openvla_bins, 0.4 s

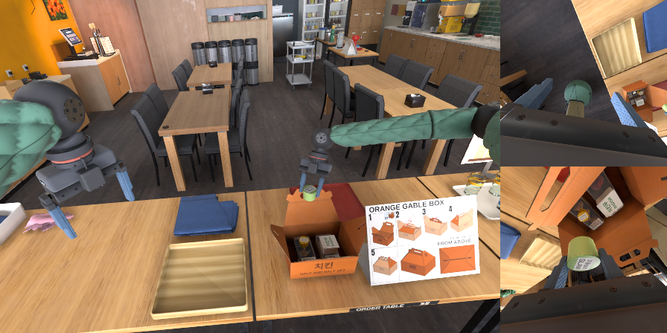R 229 96 1000, -20 97 12, 86 24 -45, 55. L -291 89 508, 6 84 54, 58 -47 67, 110. Base. Camera 930, -6 -83 -55

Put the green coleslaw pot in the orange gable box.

121 192 98 130 136 132 124 128 128 128 128 128 128 255 128 128 128
